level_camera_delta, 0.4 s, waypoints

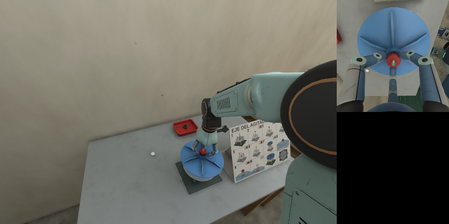R 164 526 384, 0 100 1, -21 1 -98, 38, tips 0 -26 146, 23 13 147, -23 14 147. Base. Camera 721, 0 61 79, 100 0 0

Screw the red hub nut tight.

R500500500500488500498t500502500i497498500m502499500
